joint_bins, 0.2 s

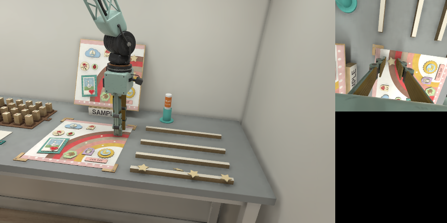R joints 39 43 107 0 30 52, 618 -472 27, 0 0 -100, -100 2 0, 41. Torso joints 121. Camera -198 -687 464, 92 3 -39, 6 -99 8

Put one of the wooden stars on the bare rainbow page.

128 128 128 128 128 128 70 128
